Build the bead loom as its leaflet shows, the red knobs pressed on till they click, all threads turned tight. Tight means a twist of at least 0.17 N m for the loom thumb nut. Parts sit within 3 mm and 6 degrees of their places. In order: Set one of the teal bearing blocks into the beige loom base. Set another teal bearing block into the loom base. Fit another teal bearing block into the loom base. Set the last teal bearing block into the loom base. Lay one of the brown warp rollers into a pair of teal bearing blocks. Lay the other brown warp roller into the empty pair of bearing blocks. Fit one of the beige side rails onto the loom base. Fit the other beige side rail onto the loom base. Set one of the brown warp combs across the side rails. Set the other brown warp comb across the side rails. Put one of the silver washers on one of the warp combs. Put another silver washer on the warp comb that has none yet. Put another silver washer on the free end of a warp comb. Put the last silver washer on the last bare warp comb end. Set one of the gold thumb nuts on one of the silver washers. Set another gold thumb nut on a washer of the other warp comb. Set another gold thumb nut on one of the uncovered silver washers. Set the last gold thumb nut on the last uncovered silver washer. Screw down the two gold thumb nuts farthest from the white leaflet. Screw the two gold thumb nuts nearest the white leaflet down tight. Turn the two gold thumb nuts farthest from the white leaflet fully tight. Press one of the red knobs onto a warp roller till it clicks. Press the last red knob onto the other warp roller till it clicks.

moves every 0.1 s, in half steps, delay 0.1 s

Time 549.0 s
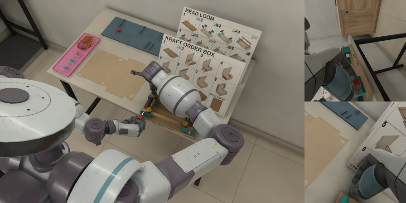C558 R489806456490597477541525588000t522546654i525570655m509555593e553738352 L468803412536549579409499542007t523461653i524424654m509444579e327742430

L500496500
L502494499501500497500
L503492501503500496500
L500494500504498498500
L500492500504498498500
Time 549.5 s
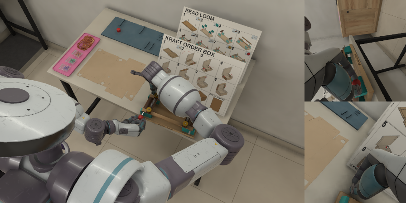C558 R489806456490597477541525588000t522546654i525570655m509555593e553738352 L469802412537548580409500542007t523461653i524424654m509444579e327743430

hold
L500496500502500499500
L500498500502500499500
hold
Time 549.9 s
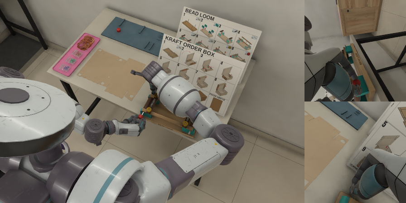C558 R489806456490597477541525588000t522546654i525570655m509555593e553738352 L469801412537546581409500541007t523461653i524424654m509444579e327743430

hold
hold
R498500496 L500500500498502501500
R496500493501500497500 L501500502
R496500493 L502500504498502501500
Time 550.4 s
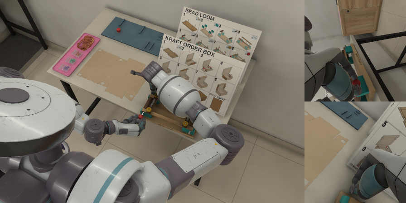C558 R489806456490597477541525588000t522546654i525570655m509555593e553738352 L469801412537547580409500542007t523461653i524424654m509444579e327743430

L502502504
L503500505
L504500507
L505500509
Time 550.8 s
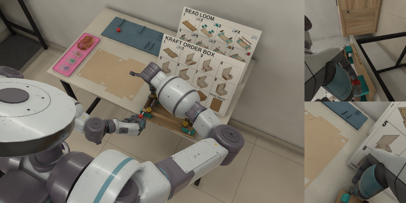C558 R489806455491597477541524588000t522546654i525570655m509555593e553738352 L469801413537547580409500542007t523461653i524424654m509444579e326742430

L505500509
L505500509
L505500509
hold
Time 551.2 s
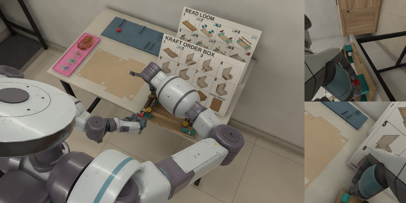C558 R489806455491597477541524588000t522546654i525570655m509555593e553738352 L470801415537547580409500542007t523461653i524424654m509444579e327742431

hold
hold
R498500496 L500500504
R497500495 L501500506
R496500493 L505500509
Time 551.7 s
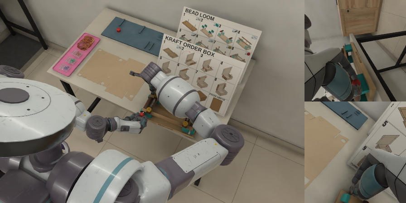C558 R489806455491597477541524588000t522546654i525570655m509555593e553738352 L471801416537547580409500542007t523461653i524424654m509444579e327742431

R496500493 L506498511
R497502490t499497500 L505498513
R496502488t499494501 L506500515
R493502488t499491501 L507500517t505455479
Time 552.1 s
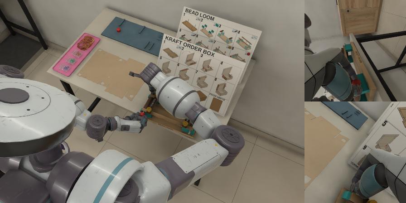C558 R488806454491597477541524588000t522552652i525571655m509555593e553738351 L471801416537548580409500542007t523461653i524424654m509444579e327741431

R493504486t499488502i500499500 L507500517
R493506488500500500500t499485503 L507500517
Rt498482505
Rt498480505
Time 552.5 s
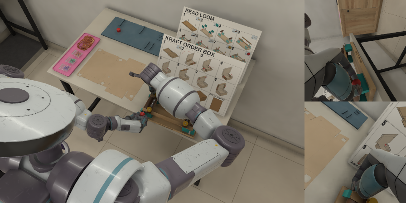C558 R488806453491597477541525588000t522556650i524573655m509555593e553738351 L471801416538548579410500543007t524461653i524424654m509444579e327741431

Rt498478505
R492506489t498477505 L508498519e506492508
R490506485t498475505 L509498520e507490510
R490506481t499474505 L509498525
